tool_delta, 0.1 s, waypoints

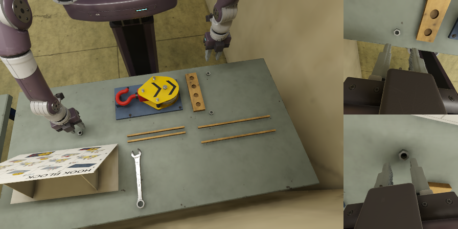R -412 771 272, 0 100 1, -89 0 -46, 35. L 176 665 567, 0 100 -1, -99 0 -14, 35. Base. Camera 816, 0 92 40, 100 0 0

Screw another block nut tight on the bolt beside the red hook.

R502502505500501501500 L500500500 B500500500
